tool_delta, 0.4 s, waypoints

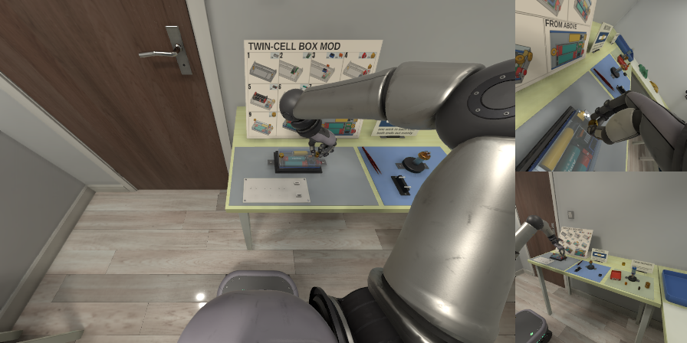R 190 407 360, 4 100 0, 100 -4 -6, 7, tips 12 27 105, 19 47 106, 5 47 105, -8 36 47. Base. Camera 456, 0 82 58, 100 0 0

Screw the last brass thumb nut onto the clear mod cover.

R500500500499498543493t501510497i500495498m500494497r500499501 B500500500
